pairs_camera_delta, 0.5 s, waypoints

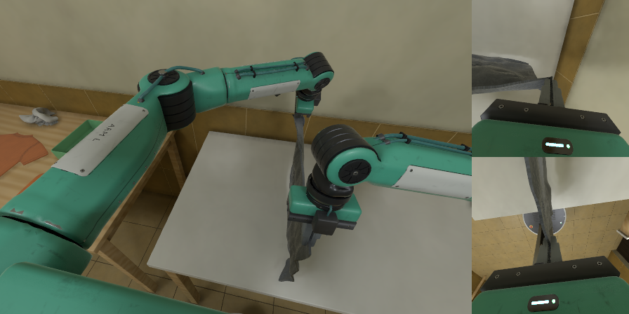R 148 167 422, -3 82 57, 99 12 -11, 3. L 218 -153 726, 7 31 95, 15 -94 30, 3. Base. Head 12 46. Camera 1543, 0 -69 -72

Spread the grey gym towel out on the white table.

R: position x=-9 y=+10 z=+13 rotation rx=+1.1 ry=+0.7 rz=+0.2 grip=+1 | L: position x=-2 y=+11 z=+14 rotation rx=+0.3 ry=+0.4 rz=+0.6 grip=+1 | base forward=+0 left=+0 turn_left=+0.0 | head pan=-0.1 tilt=+0.0
